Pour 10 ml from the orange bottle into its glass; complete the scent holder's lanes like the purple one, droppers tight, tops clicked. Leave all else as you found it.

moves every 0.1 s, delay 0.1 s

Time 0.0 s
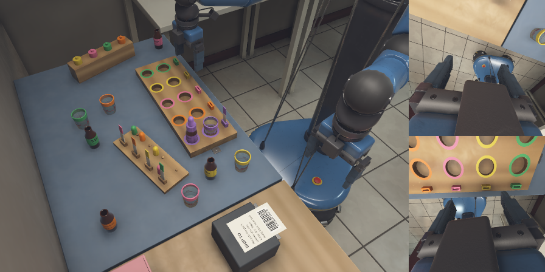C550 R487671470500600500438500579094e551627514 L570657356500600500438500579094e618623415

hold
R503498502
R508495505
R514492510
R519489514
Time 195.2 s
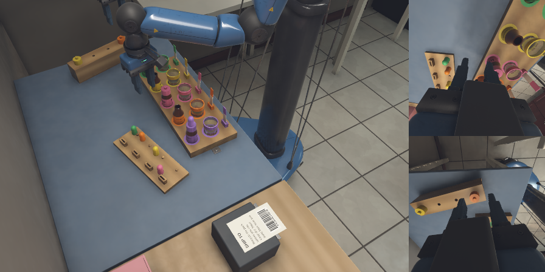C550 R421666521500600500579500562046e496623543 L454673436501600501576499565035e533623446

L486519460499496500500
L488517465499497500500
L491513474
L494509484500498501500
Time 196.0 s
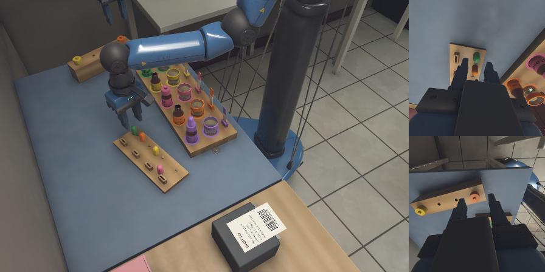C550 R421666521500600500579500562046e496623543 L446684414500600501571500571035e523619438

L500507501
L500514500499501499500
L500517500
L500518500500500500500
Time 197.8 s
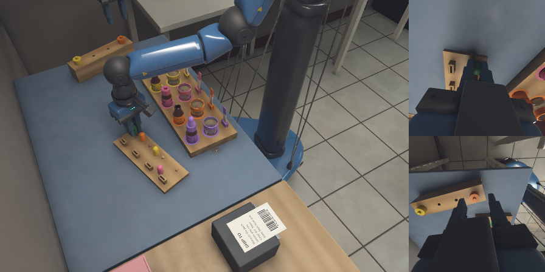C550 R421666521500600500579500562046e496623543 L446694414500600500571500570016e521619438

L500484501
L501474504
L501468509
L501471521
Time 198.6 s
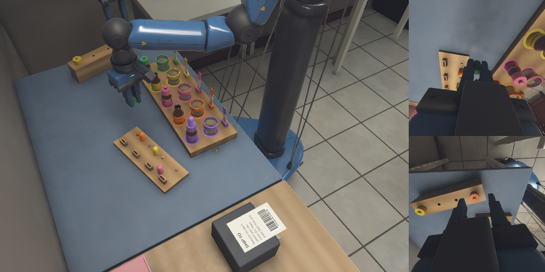C550 R421666521500600500579500562046e496623543 L447676431500600500571500570016e525621443

L502491549
L502491548
L502490548
L502491548
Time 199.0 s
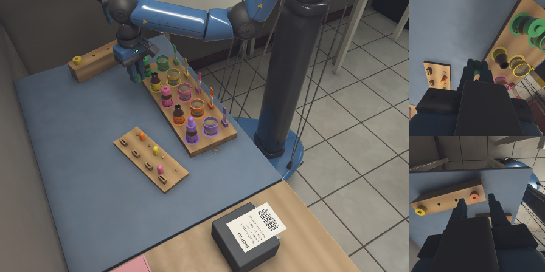C550 R421666521500600500579500562046e495623543 L448672452500600499571500570016e527621449

L501491548
L501493545
L502495540
L502498530
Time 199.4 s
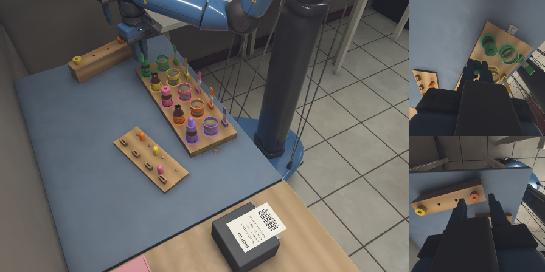C550 R421666521500600500579500562046e495623543 L448669473500600499571500570016e526621455

L500499519
L500499508
hold
hold
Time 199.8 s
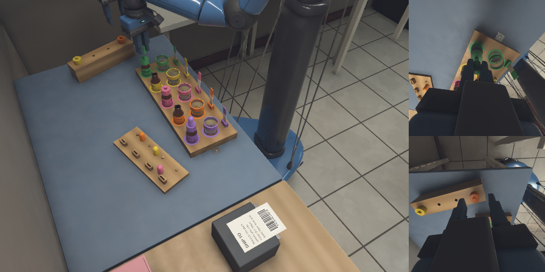C550 R421666521500600500579500562046e496623543 L448668480500600500571500570016e524620458

L500500500
L500501500
L500504501
L500507500
L500508500
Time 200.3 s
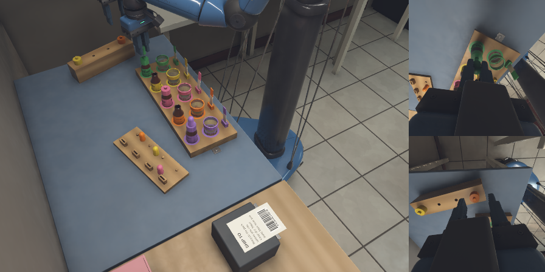C550 R421666521500600500579500562046e496623543 L448669480500600500571500570016e524620458

L500509500
L500509500
L500508500
L500508500500500501500
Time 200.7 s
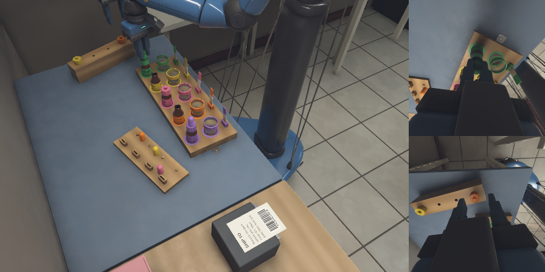C550 R421666521500600500579500562046e496623543 L448673480501600500571500570016e525620458

L500508500
L501511500
L500512500
L500513500
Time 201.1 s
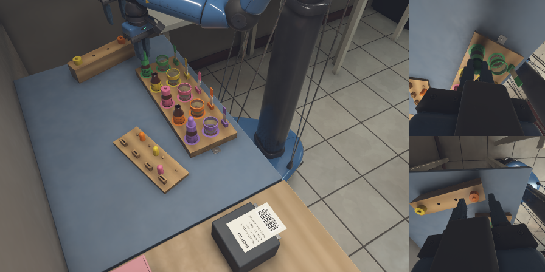C550 R421665521500600500579500562046e496623543 L448674480499600500571501570016e525620458

hold
hold
L501509500
L501506500
L501503500
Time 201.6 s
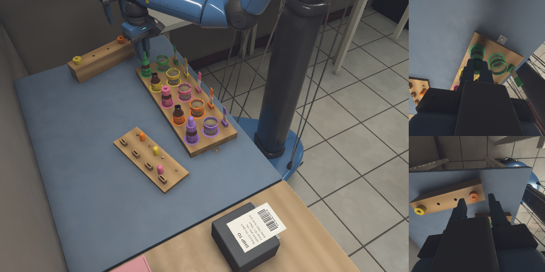C550 R421665521500600500579500562046e496623543 L448674480499600500571501570016e525620458

L500500500
hold
hold
L501500500
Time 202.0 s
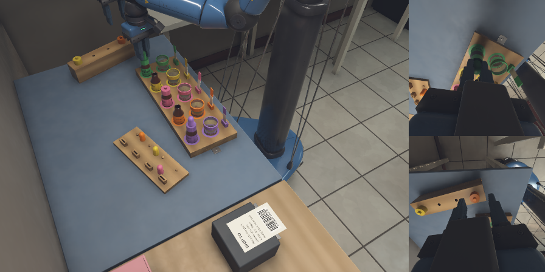C550 R421666521500600500579500562046e495623543 L448674480500600500571500570016e525620458

hold
hold
L500500500500500499519
hold
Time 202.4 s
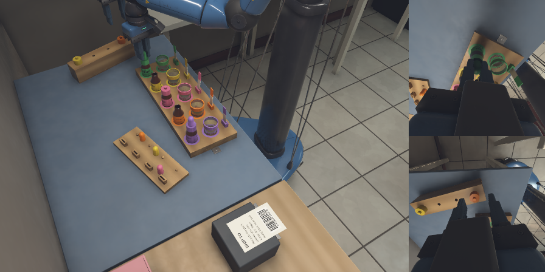C550 R421665521500600500579500562046e495623543 L448674480500600500571500570016e525620458

L500500500500500500500
hold
hold
hold
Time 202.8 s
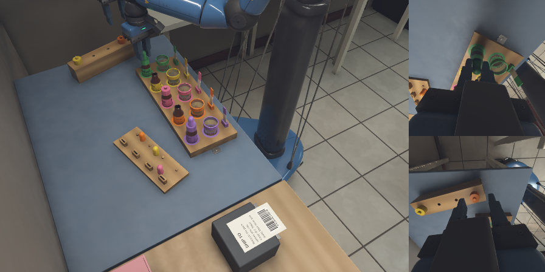C550 R421666521500600500579500562046e496623543 L448674480500600500571500570028e525620458

hold
hold
L500491500
L500482499500500500491
L501474496
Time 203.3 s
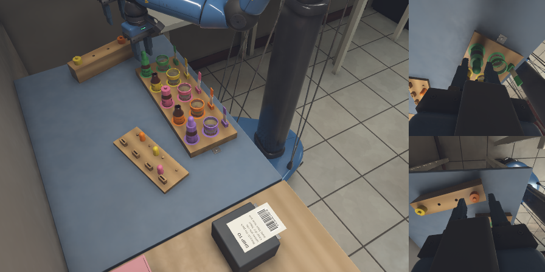C550 R421666521500600500579500562046e496623543 L448673480500600500571500570035e525620458

L502471491
L504480479500501500500
L507493467
L510504457500501500500
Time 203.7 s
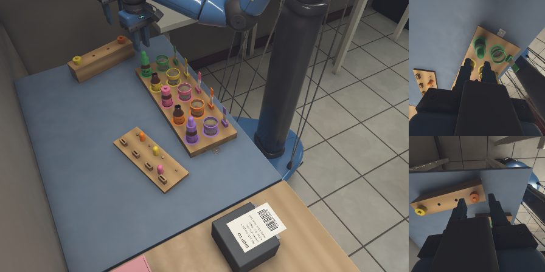C550 R421666521500600500579500562046e496623543 L449662475500600500572500570026e525621456

L511509452500502500500
L510511450499502500500
L510511450499502500500
L511512451500502500500
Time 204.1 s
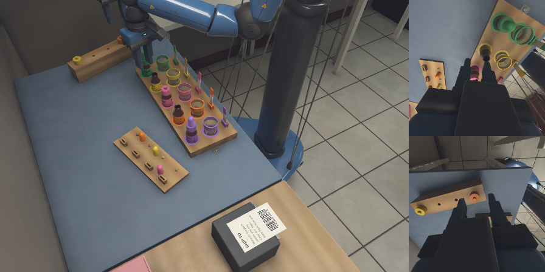C550 R421666521500600500579500562046e496623543 L454665455500600500573500568026e532623450

L510512450500502500500
L510512450499502500500
L510512450499502500500
L511512450
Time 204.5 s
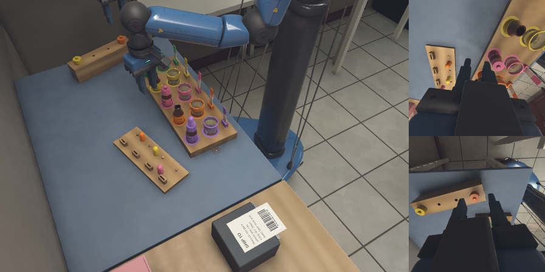C550 R421666521500600500579500562046e496623543 L458670433500600501575500566026e536624446

L510512450499501500500
L510511450499502500500
L510512450499502500500
L510512450499502500500
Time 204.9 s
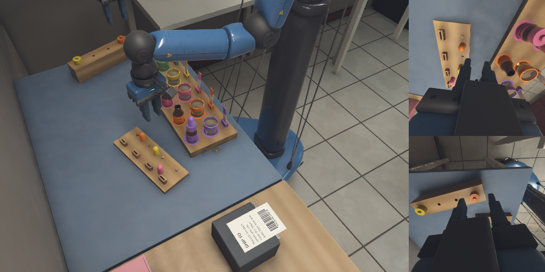C550 R421666521500600500579500562046e496623543 L463676411500600500577500564026e537624441

L510511451499502500500
L509510453
L508510457500501500500
L506507468500502500500
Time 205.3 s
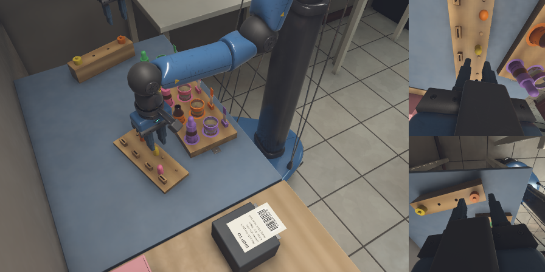C550 R421666521500600500579500562046e496623543 L468681389500600500579500562026e534622434

L504504480499501500500
L502502491
hold
hold
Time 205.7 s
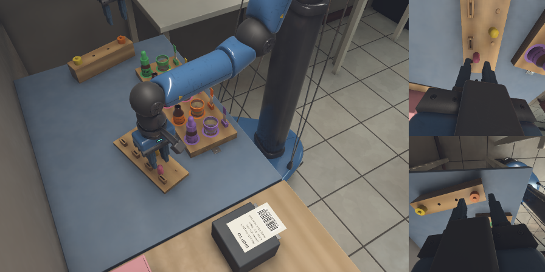C550 R421666521500600500579500562046e496623543 L470684379500600500580500560026e531621430

hold
hold
L500506499
L500513499
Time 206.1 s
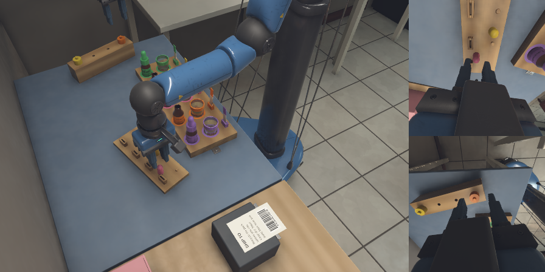C550 R421666521500600500579500562046e496623543 L470684379500600500580500560026e531621430

L500517500
L500518500
L500516500
L500511500
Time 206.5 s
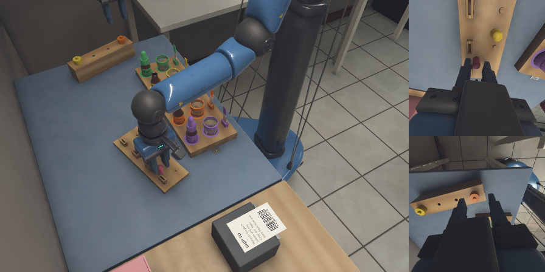C550 R421666521500600500579500562046e496623543 L470691379500600500580500560026e531620429

L500506500
hold
hold
L501499501500500500474
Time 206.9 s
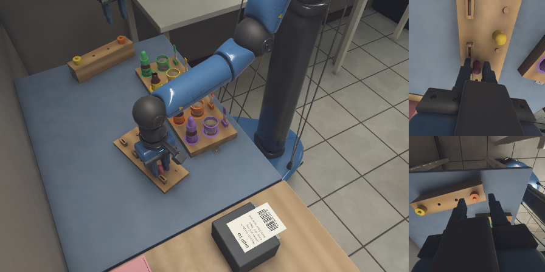C550 R421666521500600500579500562046e496623543 L469694379500600500580500561026e530620429

hold
L500500500
hold
hold
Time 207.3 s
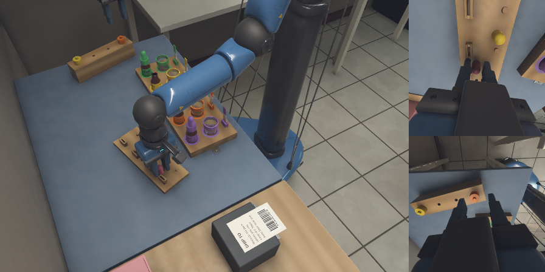C550 R421666521500600500579500562046e496623543 L470694379500600500580500561026e530620429

hold
hold
hold
L500491501
L500481502
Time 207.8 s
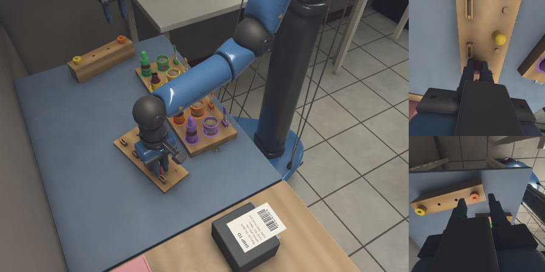C550 R421666521500600500579500562046e496623543 L470693379500600500580500561016e530620429

L500472507
L500468516500499500500
L501472531500498500500
L501480544500498500500
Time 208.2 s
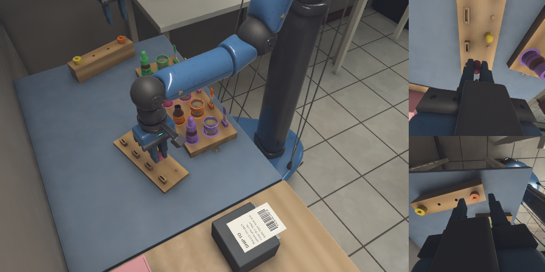C550 R421666521500600500579500562046e496623543 L469681384500600499579501561016e533621432

L500486551501497499500
L500488553501497499500
L500488553501497500500
L501489554501497500500
